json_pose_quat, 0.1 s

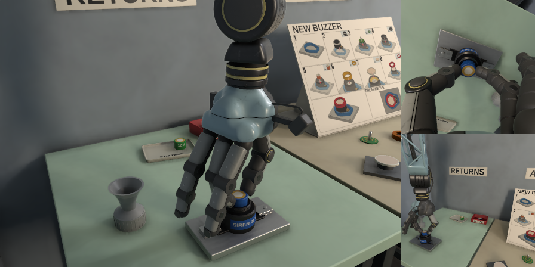R 482 -40 77, -1 4 -100, -35 94 4, 23, tips 0 -24 174, 30 95 177, 0 23 176, -30 95 176. Camera 90 199 374, 84 -37 -39, -41 -91 -2
{"arm": {"position": [0.482, -0.040, 0.077], "rotation": [0.001, 0.176, -0.984, -0.020], "gripper": 0.023, "thumb": [0.000, -0.024, 0.174], "index": [0.030, 0.095, 0.177], "middle": [0.000, 0.023, 0.176], "ring": [-0.030, 0.095, 0.176]}}

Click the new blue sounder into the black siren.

{"arm": {"position": [0.481, -0.040, 0.076], "rotation": [0.000, 0.171, -0.985, -0.021], "gripper": 0.008, "thumb": [0.000, 0.003, 0.163], "index": [0.030, 0.094, 0.177], "middle": [0.000, -0.018, 0.155], "ring": [-0.030, 0.095, 0.177]}}
